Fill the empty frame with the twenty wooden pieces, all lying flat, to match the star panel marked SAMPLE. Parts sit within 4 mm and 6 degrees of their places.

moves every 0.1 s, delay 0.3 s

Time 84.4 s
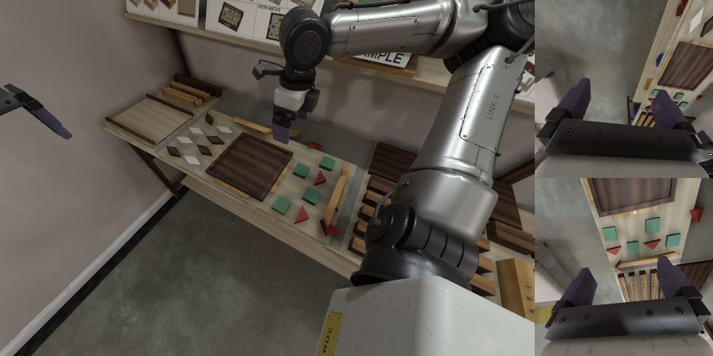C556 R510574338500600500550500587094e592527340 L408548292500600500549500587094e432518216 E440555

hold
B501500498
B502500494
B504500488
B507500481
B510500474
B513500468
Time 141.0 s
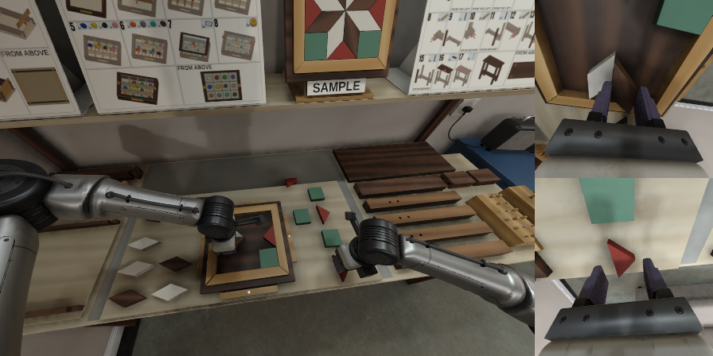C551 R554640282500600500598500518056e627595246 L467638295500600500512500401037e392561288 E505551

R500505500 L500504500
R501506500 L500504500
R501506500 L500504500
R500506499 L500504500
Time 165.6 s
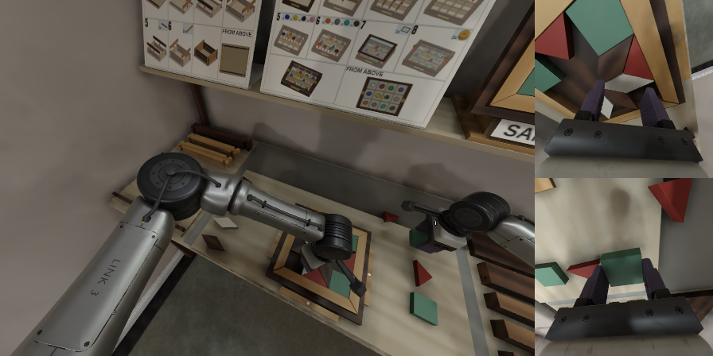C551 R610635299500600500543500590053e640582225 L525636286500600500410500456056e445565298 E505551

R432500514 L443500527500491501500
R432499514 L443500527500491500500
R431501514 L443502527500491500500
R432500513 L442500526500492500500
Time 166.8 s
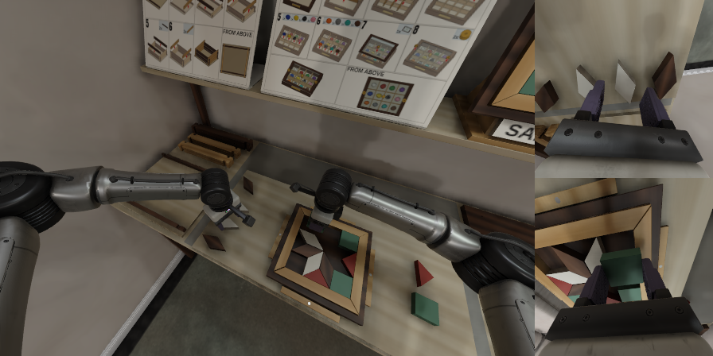C551 R535635314500600500542500591053e604591270 L461637316500600500431500427056e390562287 E505551

R500505500
L500502500
hold
hold
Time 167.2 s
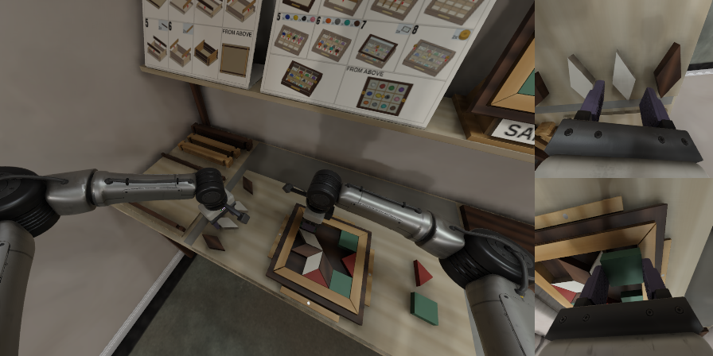C551 R531638315500600501542500591053e601593272 L458639317500600500433500426056e388564286 E505551

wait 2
R500502500 L501502500
R501503500 L501505500
R501504500 L501507500
R500504500 L500506500
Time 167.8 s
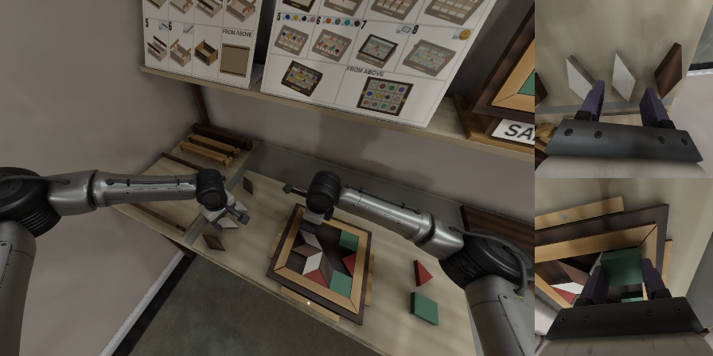C551 R531638315500600501542500591053e601593272 L458640317500600500433500426056e388564286 E505551

R500504500 L500505500500501500500
R500504500 L500506500
R500504500 L501506499
R500505500 L501506499
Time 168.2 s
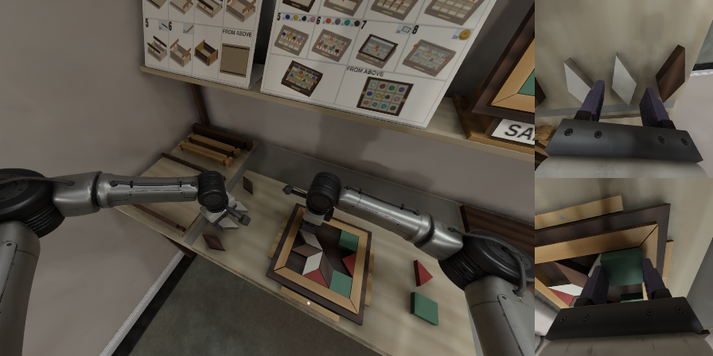C551 R532640315500600501542500591053e601594271 L458642317500600500433500426056e389566286 E505551

R500504500 L500506500
R500504500 L500506501
R500504500 L500506500
R500504500 L500505500
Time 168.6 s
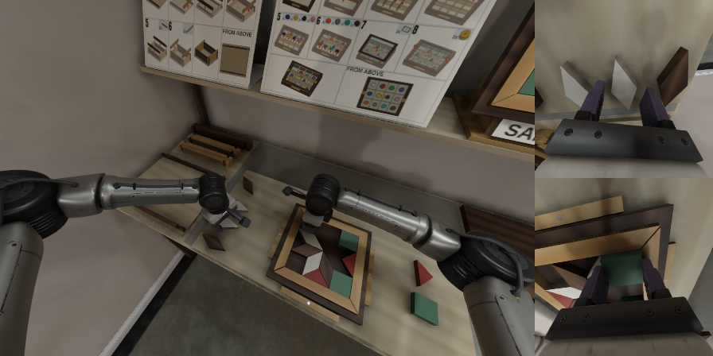C551 R532642315500600501542500591053e601595271 L459644317500600500432500426056e389567287 E505551

R500503500
L500501500
hold
R500500500499500500510 L500500500500500500472
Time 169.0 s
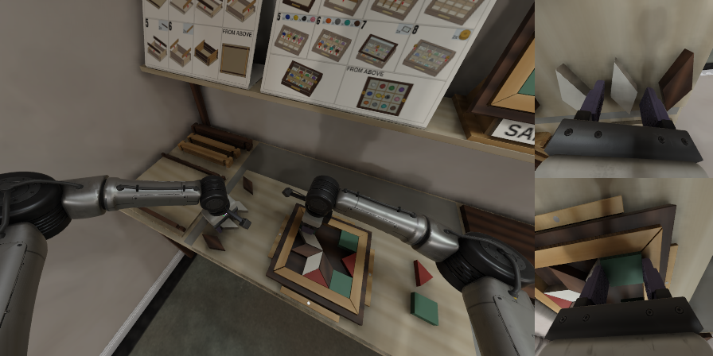C551 R532643315500600501542500591053e601596271 L459647317500600500432500426056e390568287 E505551

R500500500499500500509
hold
hold
hold
hold
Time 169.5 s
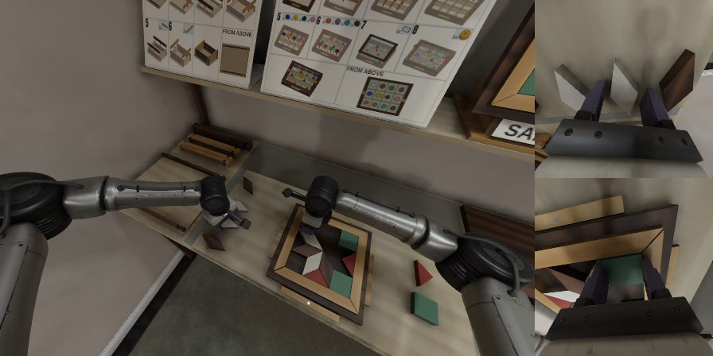C551 R532644315500600500542500591056e601596271 L459647317500600500432500426056e390569287 E505551

hold
hold
hold
hold
hold
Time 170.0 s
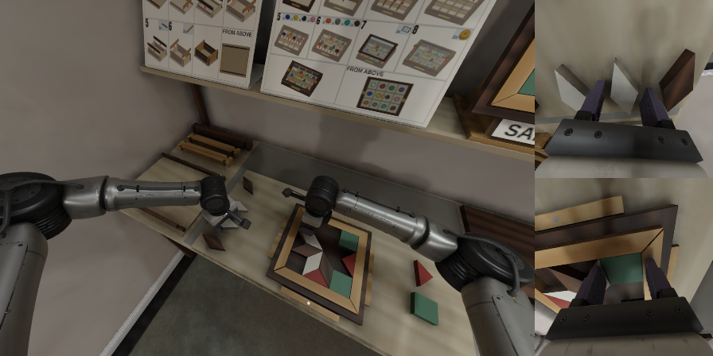C551 R532644315500600500542500591062e601596271 L459647317500600500432500426052e390569287 E505551

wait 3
R500497500e501495501 L500496500
R502493499500500500510 L500491500
R507487495 L503480500500498500500e499487499
R513483488500501500500 L508472499500495500500e502482500
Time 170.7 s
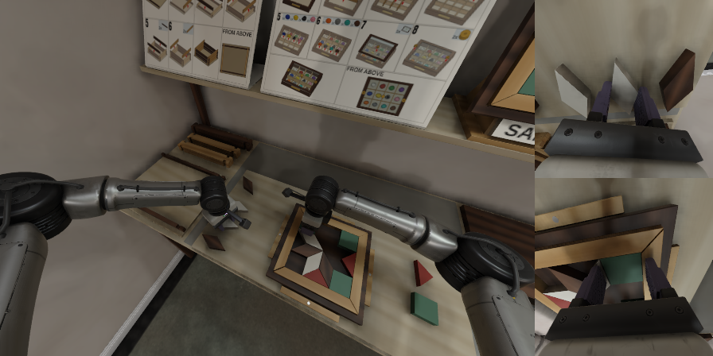C551 R532644315500600500542500591062e601595271 L459647317500600500432500426037e389568287 E505551

R525485479 L521474496500490500500e514485506
R536491470500501500500 L535483493500485500500e526492512
R545496463500501500500 L551492490500481500500e541496518
R549499459 L562498489500479500500e551499520
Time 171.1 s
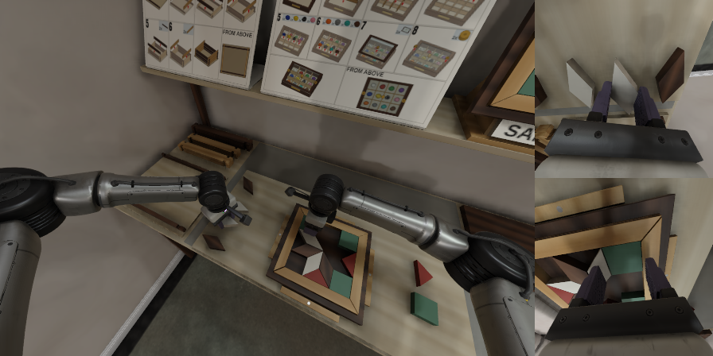C551 R534639312500600500543500590062e604593270 L460640317500600500435500424037e390564287 E505551

R550500459499501500500 L567500488500479500500e559502519
R550501458 L569500487500480500500e561502515
R549501458500501500500 L569500487500480500500e563502511
R550500458 L570500487500479500500e565505507
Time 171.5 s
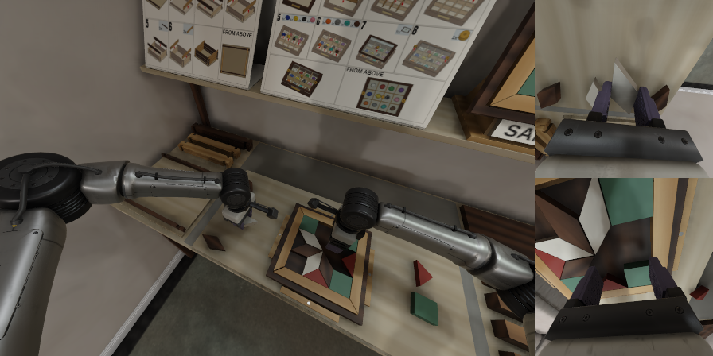C551 R554636296500600501544500590072e625589250 L482635313500600500460500409037e411562295 E505551

R550500458500501500500 L570500487500479499500e564505502
R550501458499501500500 L569500487500479499500e565508498
R548500459499501500500 L567500488500479500500e564507492
R546499461e512477434 L565499488500479500500e563506489
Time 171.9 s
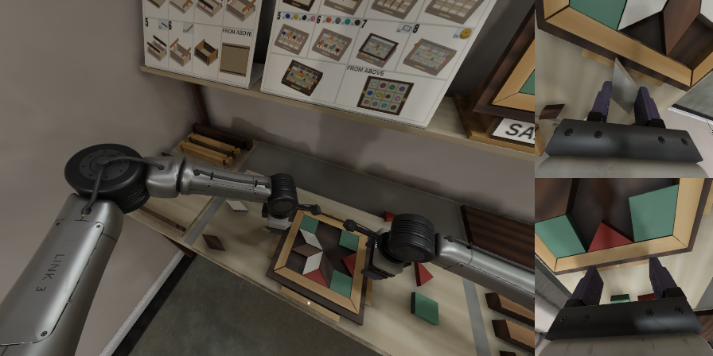C551 R575636279500600501545499589072e640584224 L511635308499600500488500401037e438563298 E505551

R539502466500501500500 L556502490501480500500e555507486
R531500474 L543499492501482499500
R519504485 L526504496501488499500
R509505493 L512505499500493500500
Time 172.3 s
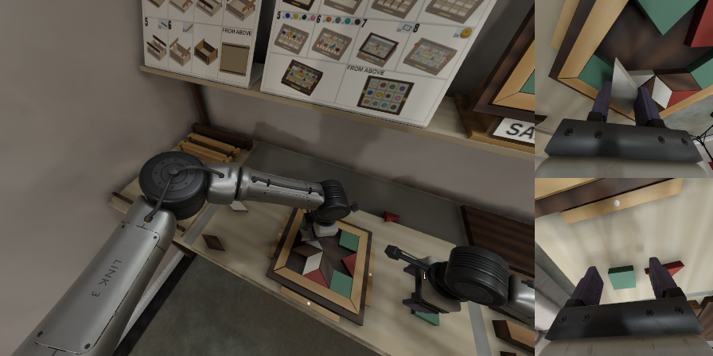C551 R592636264500600500546500589072e645576203 L536635303499600499515499401037e458565296 E505551

R502507498 L504506500500497500500
R501506499 L501506501
R500504500 L500504501
R500503500 L499503500
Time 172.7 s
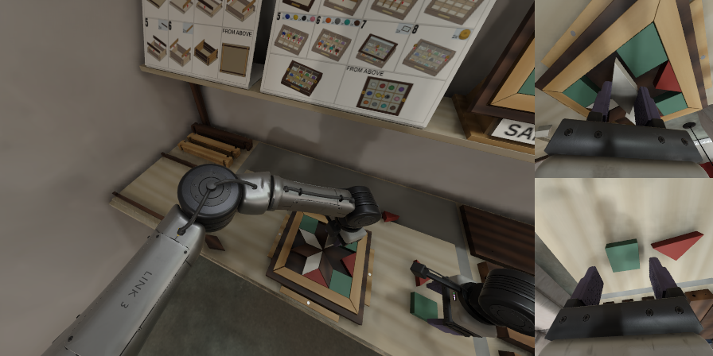C551 R601638256500600501547500588072e645571190 L549637301499600500534500406037e471569291 E505551

L499501500
hold
hold
hold
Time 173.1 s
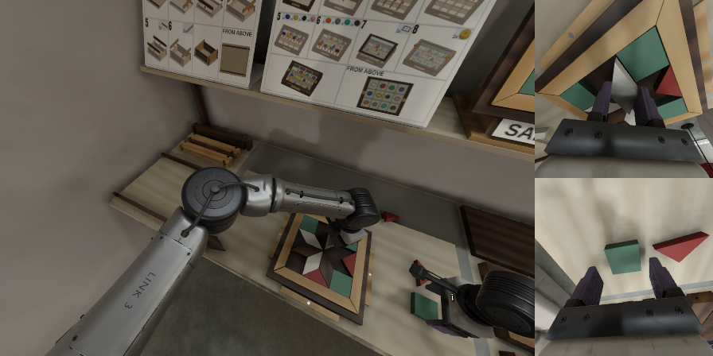C551 R601640256500600500547500588072e645571191 L549638301500600500534500406037e471570292 E505551

R500501500 L500501500
R500503500 L500502500
R500505500 L500504500
R500506500500501499500 L500504500
R500506500 L500504500
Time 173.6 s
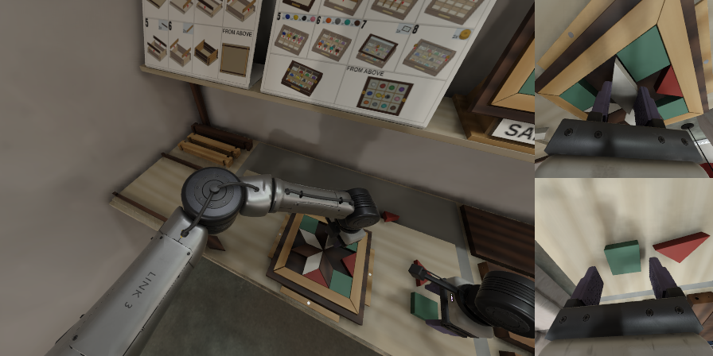C551 R601640256500600500547500588072e645572191 L549638301500600500534500406037e471570292 E505551

R500506500 L500504500
R500506501 L500504500
R500506500 L500504500
R500506500 L500504501
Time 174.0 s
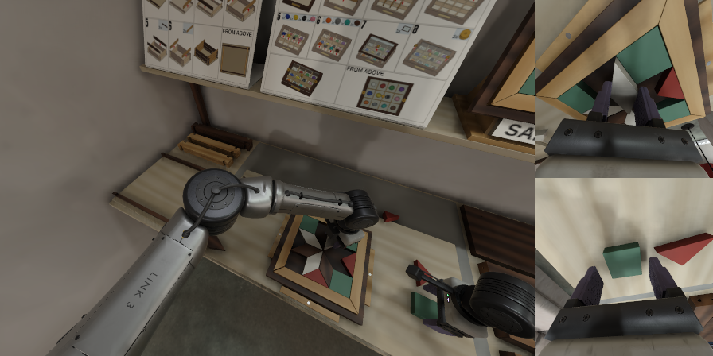C551 R601643256501600500547499588072e646572192 L549640301500600500534500406037e471571291 E505551

R500506500 L500504500
R500505500 L500504500
R500505500 L500504500
R500504500 L500504500
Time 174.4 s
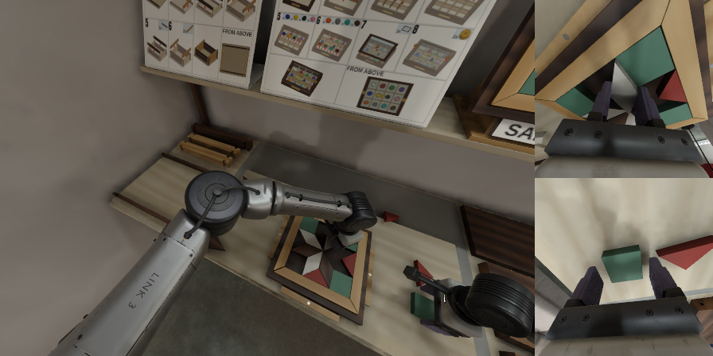C551 R601645256501600500547499588072e646573192 L549642301500600500534500406037e471572291 E505551

hold
L500500500
R500500500500500500472 L500499500500499500510
L500500500500499500509
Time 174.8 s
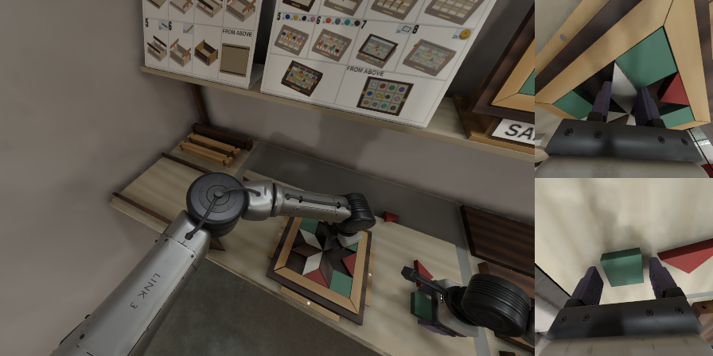C551 R601647256501600500547499588072e646573193 L549643301500600500534500406037e471573291 E505551

L500500500500500500500
hold
hold
hold
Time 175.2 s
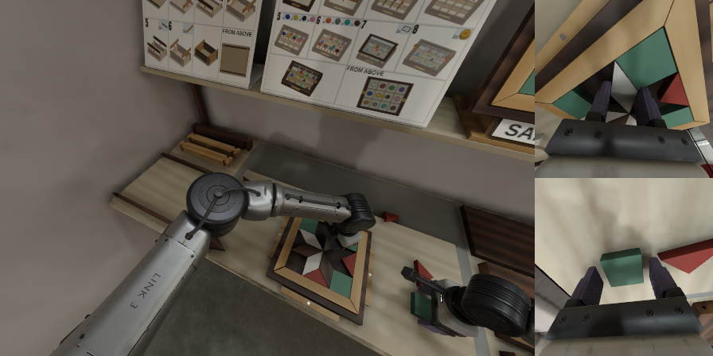C551 R601647256501600500547499588070e646573193 L549643301500600500535500406047e471573291 E505551

hold
hold
hold
hold
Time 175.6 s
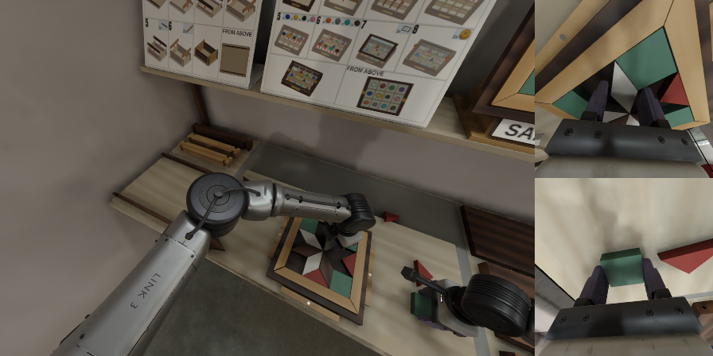C551 R601647256501600500547499588053e646573193 L549643301500600500534500406046e471573291 E505551

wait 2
R500496500 L499497500
R500490500 L498494501500500500510
R498480501 L492488504500502500500
R493473503 L484484507500504500500
R481475507 L470485512500505500500e471483510
R467483511499499501500 L458490517500506500500
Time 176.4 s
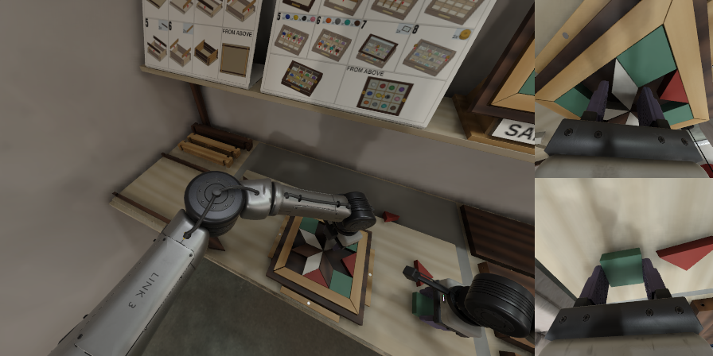C551 R601643256501600501547499588053e645572192 L548641302500600500533500406046e470571292 E505551

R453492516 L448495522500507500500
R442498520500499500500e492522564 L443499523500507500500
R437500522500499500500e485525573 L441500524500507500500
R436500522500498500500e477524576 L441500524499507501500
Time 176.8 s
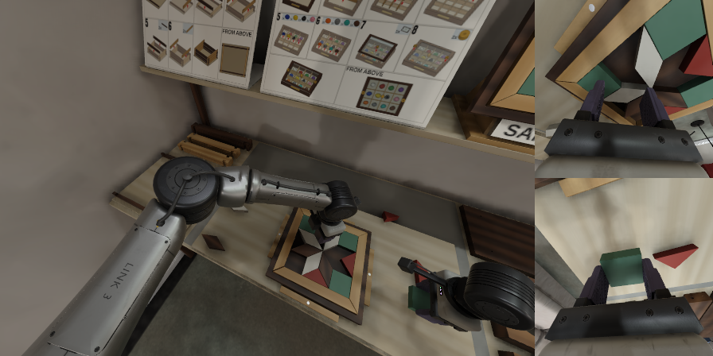C551 R589635260500600500547500588053e645576202 L532636308500600500525500403056e454566297 E505551

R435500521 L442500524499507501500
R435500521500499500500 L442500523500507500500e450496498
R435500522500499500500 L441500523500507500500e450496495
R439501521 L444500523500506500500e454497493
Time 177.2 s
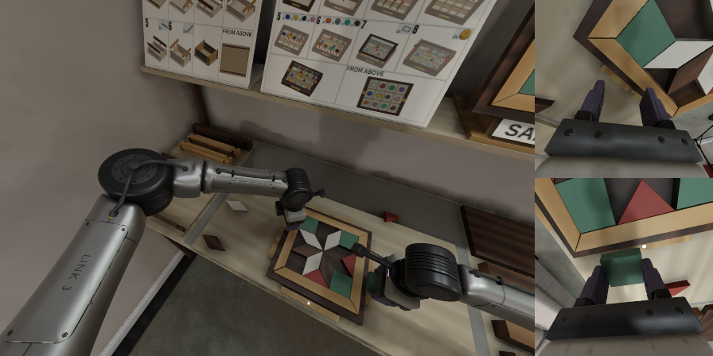C551 R566635268500600500545500589053e639584225 L510636316500600500516500401056e437565298 E505551

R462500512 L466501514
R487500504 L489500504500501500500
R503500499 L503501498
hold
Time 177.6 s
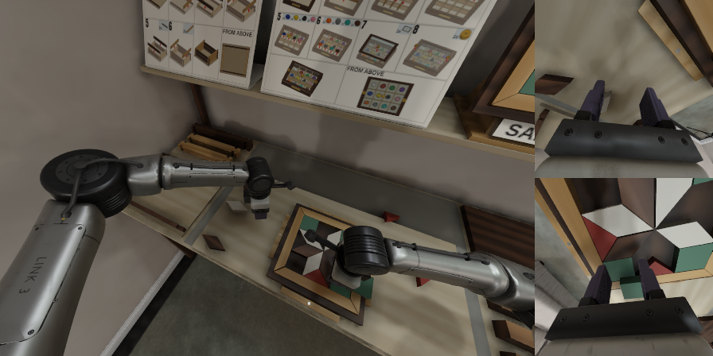C551 R539635277500600500544500590044e619593257 L486636326500600500507500400056e415564296 E505551

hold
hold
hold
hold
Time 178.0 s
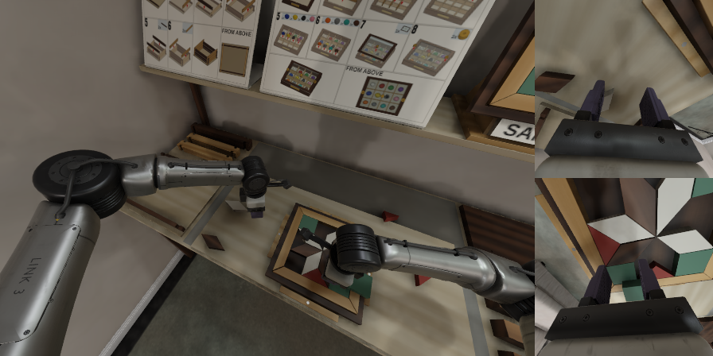C551 R539635277500600500544500590044e618593257 L486636326500600500507500400056e415564296 E505551

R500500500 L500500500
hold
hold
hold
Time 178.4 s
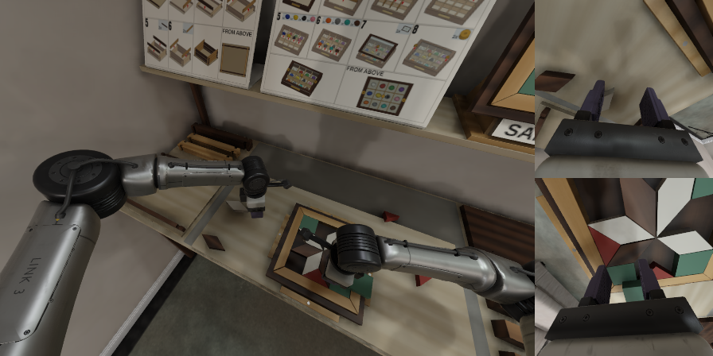C551 R539635277500600500544500590044e618593257 L487636326500600500507500400056e415564296 E505551

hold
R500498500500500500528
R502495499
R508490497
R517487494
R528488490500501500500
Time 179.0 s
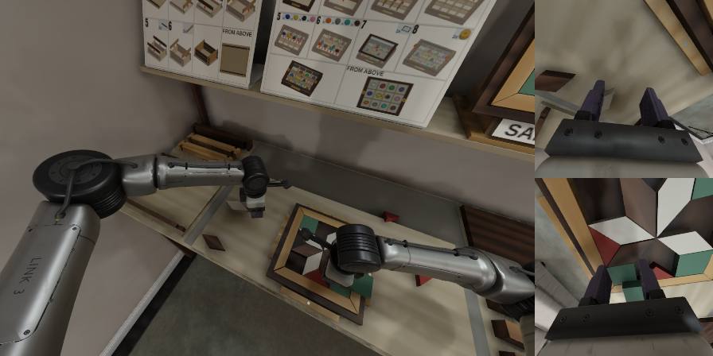C551 R539634277500600500544500590044e619592257 L486636326500600500507500400056e415564296 E505551

R536493488
R537498487
R533501488500501500500
R522503492
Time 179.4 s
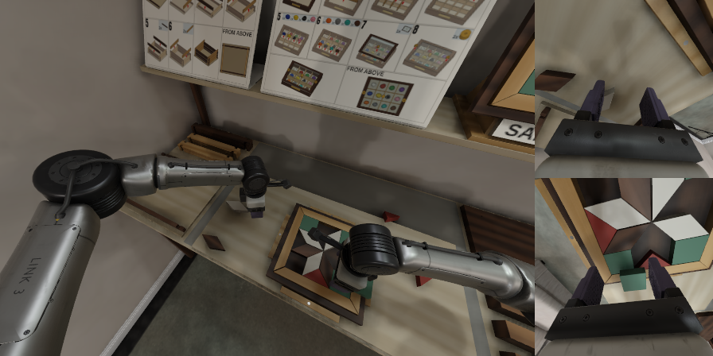C551 R546630275500600500545500589072e624589252 L486636326500600500507500400056e415564296 E505551

R512505496
R504506499
R501506500
R500505500
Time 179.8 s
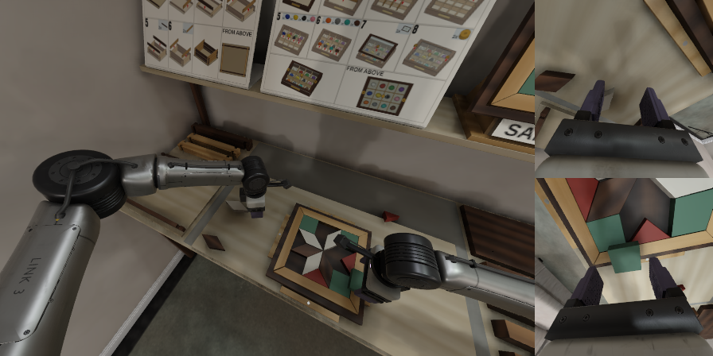C551 R560630270500600500546500589072e634586237 L486636326500600500507500400056e415564296 E505551

hold
hold
hold
R500505501
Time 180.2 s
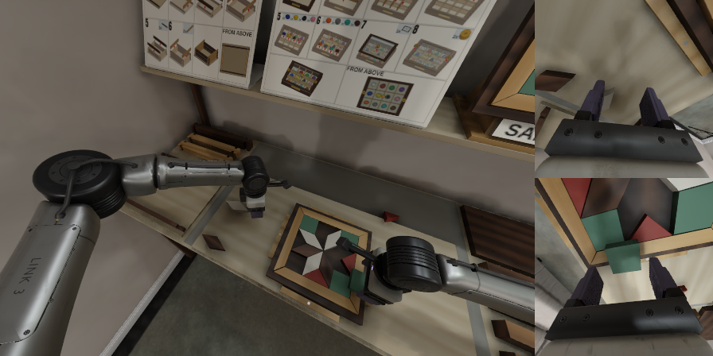C551 R560632270500600500546500589072e635587236 L486636326500600500507500400056e415564296 E505551

R500510501500501500500
R500512500
R501511500
R501512500
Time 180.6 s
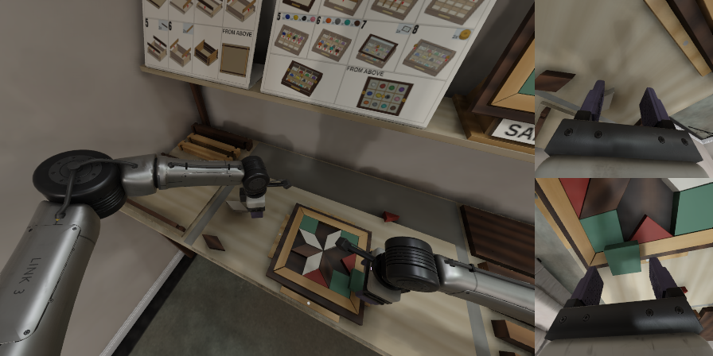C551 R560635270500600500546500589072e634588236 L486636326500600500507500400056e415564296 E505551

R500511500
R499507500
hold
hold
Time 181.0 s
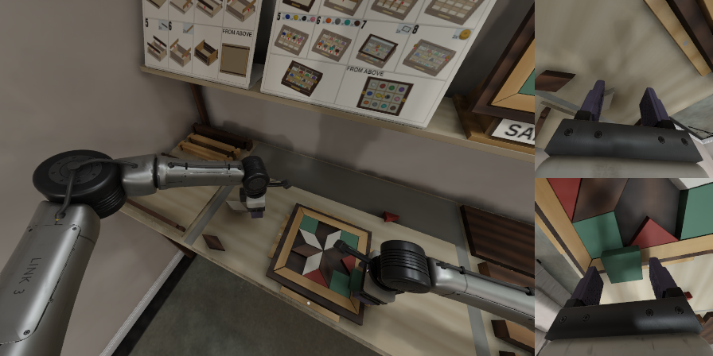C551 R560639270500600500547500588072e634590235 L486636326500600500507500400056e415564296 E505551

R501500500500500500472
hold
R500500500
hold
hold
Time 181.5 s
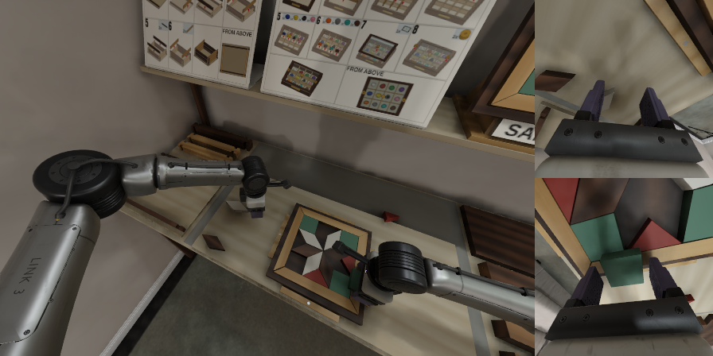C551 R560640270500600500547500588072e634590235 L486636326500600500507500400056e415564296 E505551

hold
hold
hold
hold
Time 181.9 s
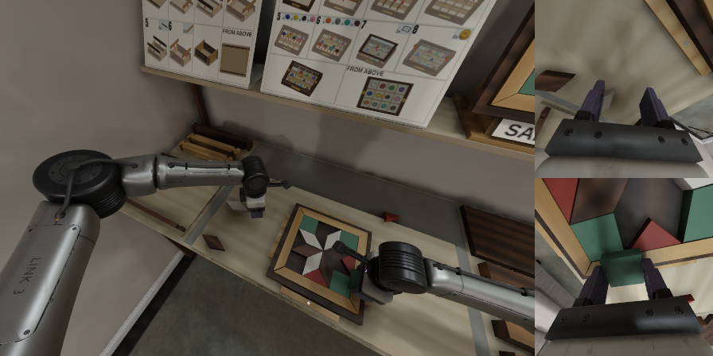C551 R560640270500600500547500588053e634590235 L486636326500600500507500400056e415564296 E505551

hold
R500498500
R498495500 L499500500
R493491502 L497500501500501500500
R485488505 L493500503500502500500
R472490510500499501500 L487500506500502500500
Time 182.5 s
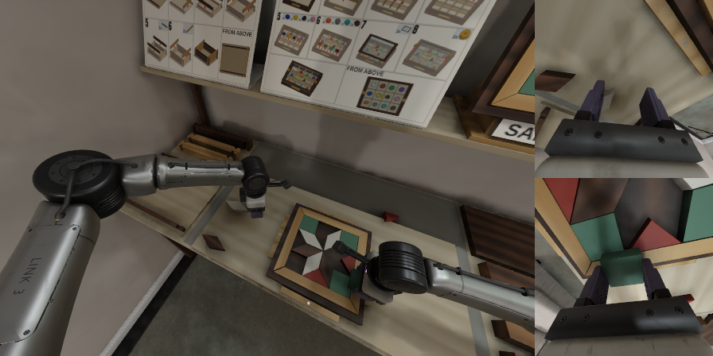C551 R560639270500600500547500588053e634590236 L486636326500600500507500400056e415564296 E505551

R461493514500498500500e472505542 L481500508500503500500
R451497517500498500500e464507549 L477500510500503500500
R447499518500498500500 L475500510500503500500
R446500518 L475500510500503500500
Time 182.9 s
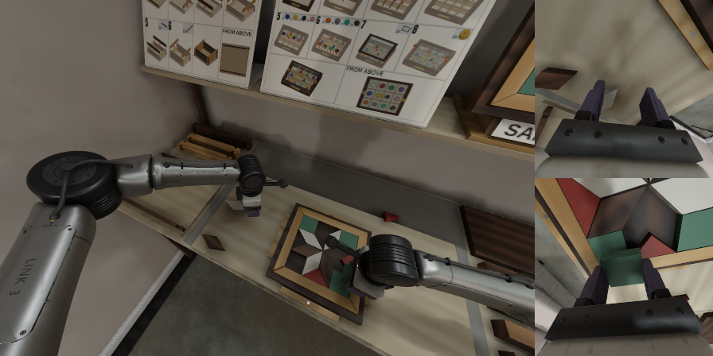C551 R550635274500600500546500589053e627591247 L482636328500600500504500400056e411564295 E505551

R448500517500499500500 L476500509500503500500
R456500514500499500500 L480500508500503500500
R466501511 L485501507500503500500
R480503507501499501500 L492503504
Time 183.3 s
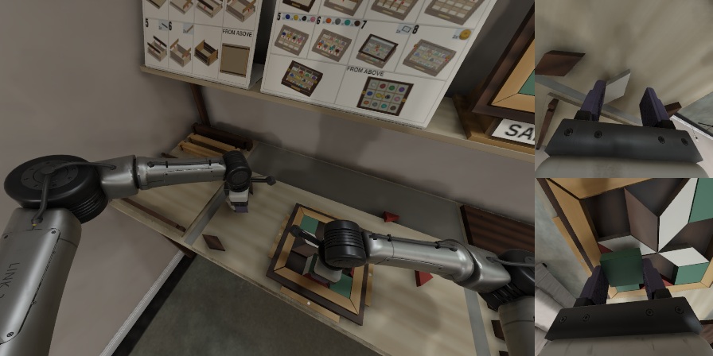C551 R528635281500600500544500590053e608595266 L472636332500600500499500400056e404565293 E505551

R491506503 L496506502500501500500
R497507501500499500500 L499507500
R499506500 L500506500
R500504500 L500504500e503497501
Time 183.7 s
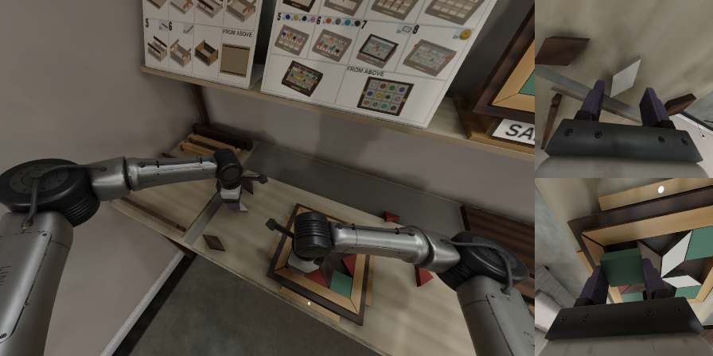C551 R518636284500600500543500590053e599597272 L467638334500600500496500400056e401566292 E505551

Le501496500
L500501500
R500500500
hold
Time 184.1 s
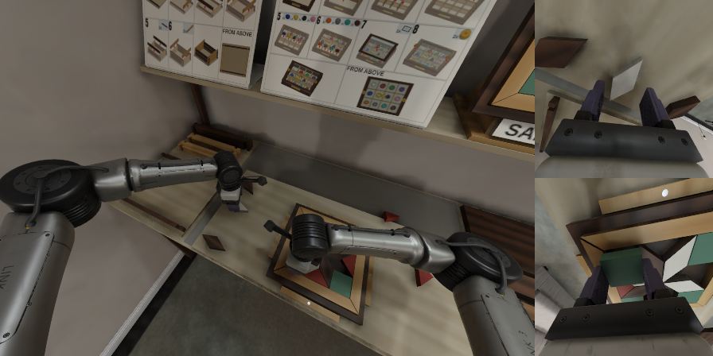C551 R518638284500600500542500591053e598598272 L467639334500600500496500400056e402566293 E505551

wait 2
R500502500 L500502500
R500503500 L500504500
R500504500 L500506500
R500504500 L499506500
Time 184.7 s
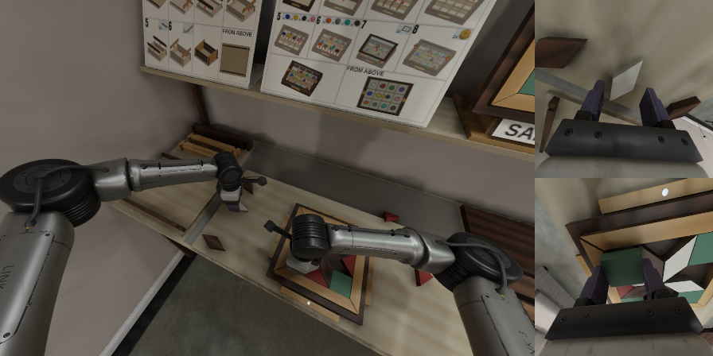C551 R518638284500600500542500591053e598598272 L467640334500600500496500400056e402566293 E505551

R500504500 L499506500
R500504500 L499506500
R500504500 L500506500
R500504500 L500506500
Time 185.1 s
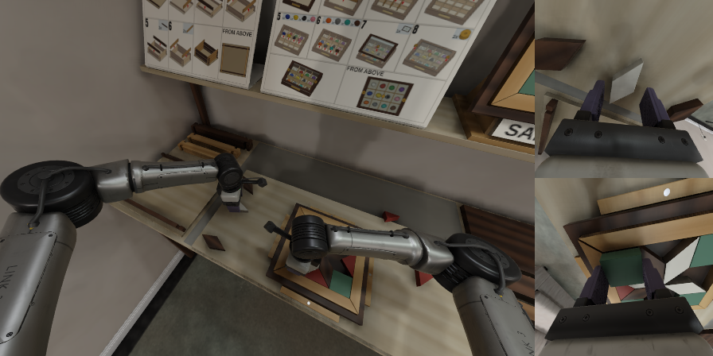C551 R518640284500600500542500591053e598599272 L467642334500600500496500400056e402567293 E505551

R500504500 L500506500
R500504500 L500505500
R500504500 L500505500
R500504500 L500505500
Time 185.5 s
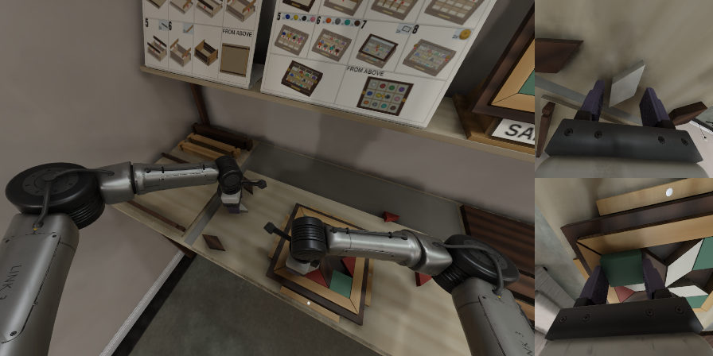C551 R518641284500600500542500591053e598600271 L466644334500600500496500400056e402569293 E505551

R500503500 L500504500
hold
hold
R500500500500500500510 L500500500500500500472
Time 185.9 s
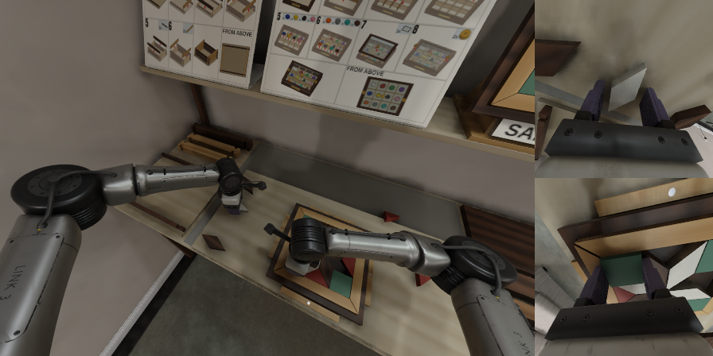C551 R517643284500600500542500591053e598601271 L466647334500600500496500400056e403570293 E505551

R500500500500500500509
hold
hold
hold
hold
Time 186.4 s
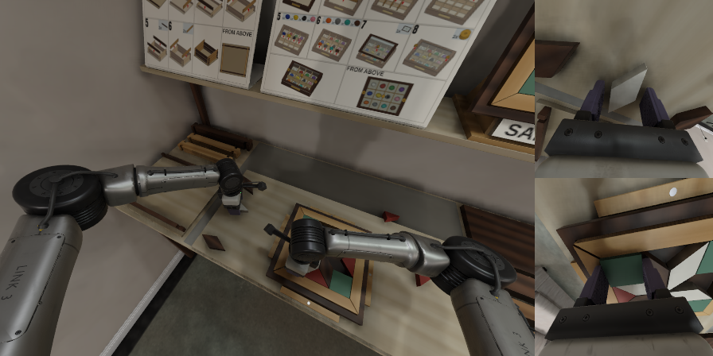C551 R517643284500600500542500591057e598601271 L466647334500600500496500400052e403570293 E505551

hold
hold
hold
hold
